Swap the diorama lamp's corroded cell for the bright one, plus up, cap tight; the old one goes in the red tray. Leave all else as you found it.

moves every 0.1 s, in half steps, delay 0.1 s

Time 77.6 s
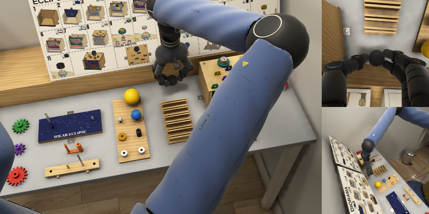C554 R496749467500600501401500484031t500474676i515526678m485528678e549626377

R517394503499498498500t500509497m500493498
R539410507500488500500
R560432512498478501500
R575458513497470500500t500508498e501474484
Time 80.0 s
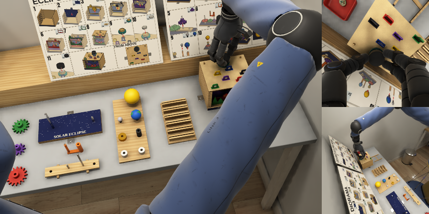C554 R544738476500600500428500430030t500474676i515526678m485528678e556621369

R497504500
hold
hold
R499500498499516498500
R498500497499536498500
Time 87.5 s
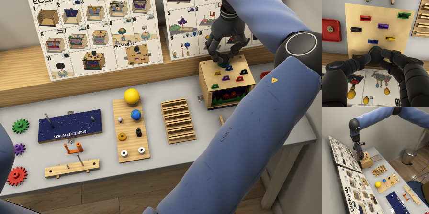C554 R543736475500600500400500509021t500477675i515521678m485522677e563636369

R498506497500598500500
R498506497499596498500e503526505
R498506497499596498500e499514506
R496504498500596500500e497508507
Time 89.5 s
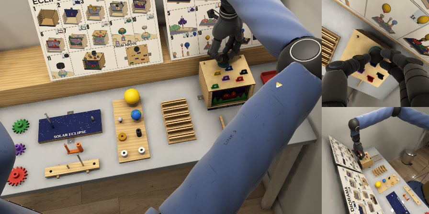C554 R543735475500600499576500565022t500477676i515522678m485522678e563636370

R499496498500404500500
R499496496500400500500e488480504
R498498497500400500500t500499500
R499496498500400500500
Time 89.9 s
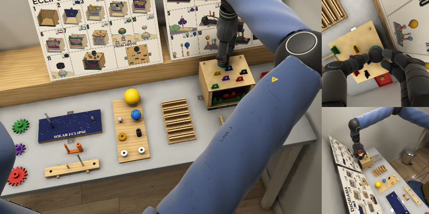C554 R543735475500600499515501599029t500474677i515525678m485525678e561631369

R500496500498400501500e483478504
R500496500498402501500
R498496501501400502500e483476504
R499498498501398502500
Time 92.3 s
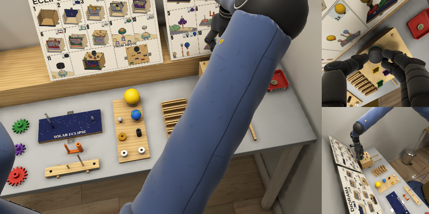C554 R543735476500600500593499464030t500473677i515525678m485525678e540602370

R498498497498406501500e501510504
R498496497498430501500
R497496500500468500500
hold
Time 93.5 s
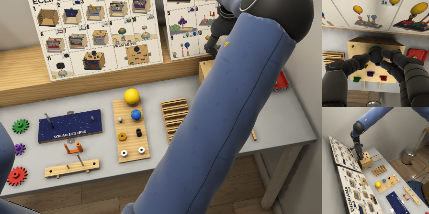C554 R543735475500600500599500516024t500476676i515523678m485524678e542604369

R497506500500530500500
R498506501498554501500
R498506501499584498500m500498500
R498506501499602498500
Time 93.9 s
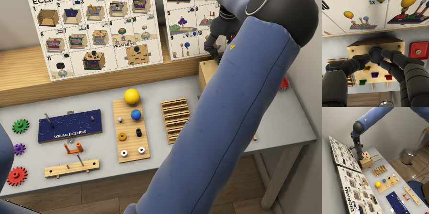C554 R542736475500600500597500476022t500477676i515522677m485522677e546608369

R498506501500608500500
R500504500500610500500
R500506500499610498500
R500506500497608500500
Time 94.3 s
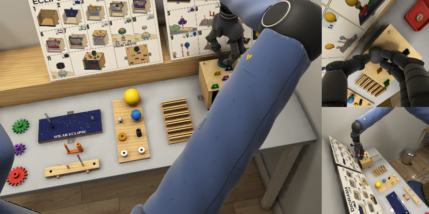C554 R543736476500600501551501414022t500478675i515522677m485522677e553617369

R500506500497608500500e517544507
R500506500500608500500
R499504498499606498500
R500506497499604498500
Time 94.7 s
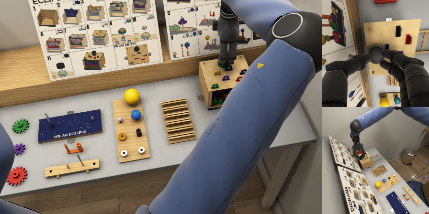C554 R543736476500600500475500403022t500478675i515522677m485523678e558625369

R499506498499604498500
R499506496500606500500e513538505
R499506496500604500500
R498506497500602500500
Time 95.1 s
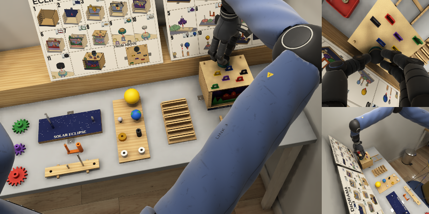C554 R544736475500600501415500448021t500478675i515522677m485523678e562631369

R498506497498602501500
R498504497497600500500e502532510
R498506497499600498500
R496506498499600498500
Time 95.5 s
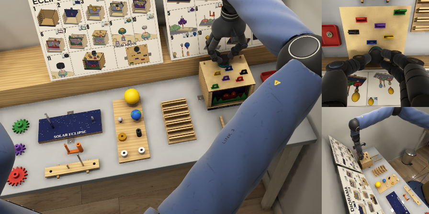C554 R544736475500600500400500510021t500478675i515522677m485523678e564637369

R498504497500598500500e506532505
R496506498500596500500e502518503
R496504498500596500500e499512506
R496504498500594500500e497510507
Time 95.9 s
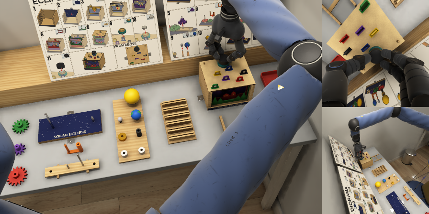C554 R543736475500600500438500579021t500478675i515522677m485523678e565640369

R496506498500596500500e500508503
R496504498500598500500e497508507
R496504498500598500500e497508507
R494506499500598500500e497510507
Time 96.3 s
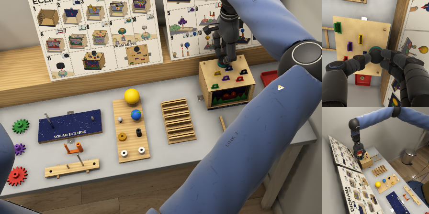C554 R543736475500600500505500600021t500478675i515522677m485523678e565640369

R494504499500600500500e496508508
R496504501500600500500e496510508
R496506501500598500500e496510508
R497504500500570500500
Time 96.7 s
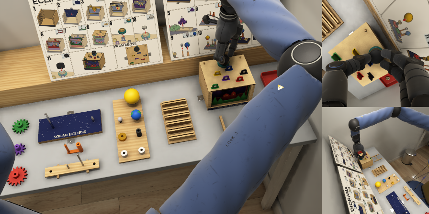C554 R543736475500600500570500572021t500478675i515522677m485522678e565640369

R497504500500532500500
hold
hold
R497498500e492492506
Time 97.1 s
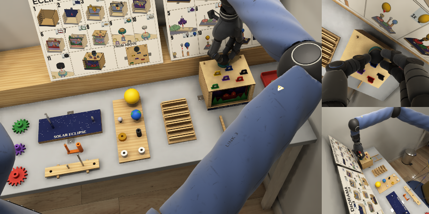C554 R543736475499600500579500561021t500478675i515522677m485522678e565640369

R499492498499492498500t500500501i500499500m500499500e487482506
R498492497499458498500t500497501i500502500m500502500e487480506
R498496497500422500500t500495501i500504501m500504501e489482505
R499496498500404500500t500495501
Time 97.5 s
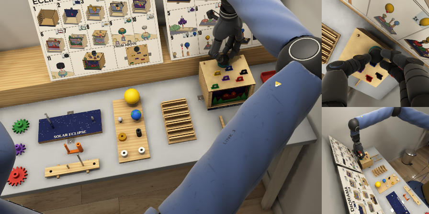C554 R543736475500600500558500582025t500476676i515523678m485524678e563635369

R499496498500400500500
R499496498500400500500i500501500e488478501
R499496498500400500500
R499496498500400500500
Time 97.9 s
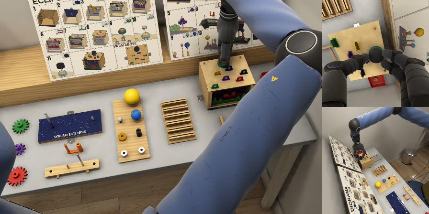C554 R543735475500600500496500600029t500473677i515525678m485525678e561630369

R497498500500400500500e485478503
R500496500500400500500
R500496500500398500500e479474505
R499498498501396502500
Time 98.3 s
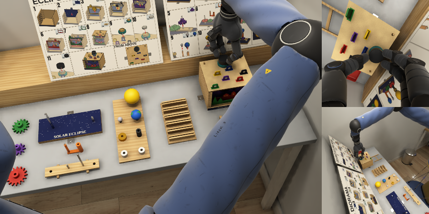C554 R544735475501600500429501571030t500473677i515525678m485525678e558624369

R497496500500396500500e477474506
R498496501500396500500
R497496502500396500500e471472511
R500498500500396500500
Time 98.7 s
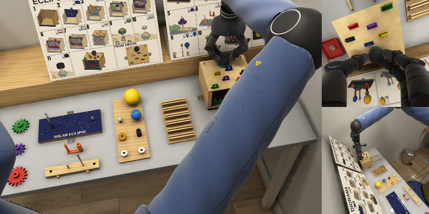C554 R544736475500600500400500491030t500473677i515525678m485525678e553616369

R497496500500396500500
R497498500501396502500e469472507
R496496501501394502500
R494496499500394500500
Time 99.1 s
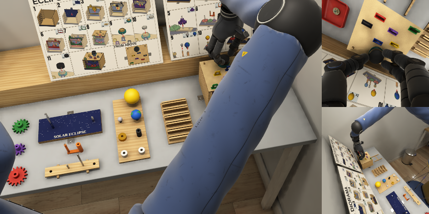C554 R544736476500600500428500431030t500473677i515525678m485525678e546609370

R497496500500396500500
R497498500500400500500
R497498500501402502500e482490505
R494498499501404502500e495500503
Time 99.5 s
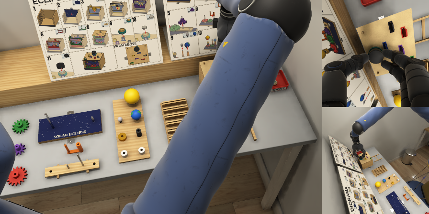C554 R543736476500600499506499400030t500473677i515525678m485525678e539603371

R496496498501406502500e502506503
R496496498500406500500e502508503
R496496498500404500500e503510505
R496496498500404500500e501508504
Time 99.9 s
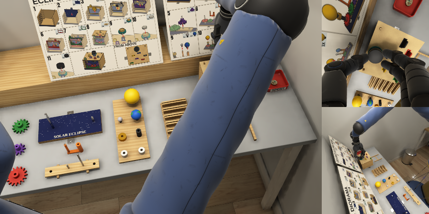C554 R543736476500600499569499428030t500473677i515525678m485525678e540603371

R496498498501406502500e501508504
R496498498501406502500e501508504
R498496497500406500500e502510506
R498496497500406500500e502508506
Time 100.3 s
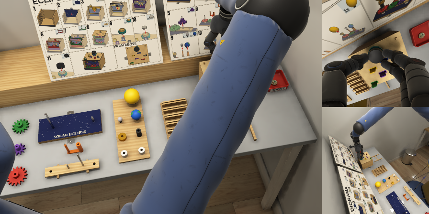C554 R543735475500600500599500490030t500473677i515525678m485525678e540602370

R498498497500428500500e500508507
R497498500500466500500
hold
hold
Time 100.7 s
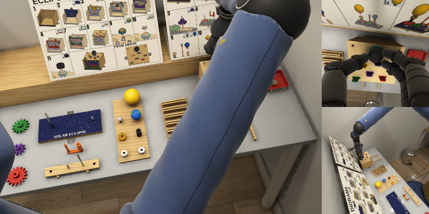C554 R543736475500600500597500522030t500473677i515525678m485525678e540602370

Rt500501500i500499500m500498500
R498496497500506500500t500502499m500498499e510516503
R498496497502510499500t500505499i500496499m500496499e516520501
R499500498502512499500t500501500i500499500m500499500
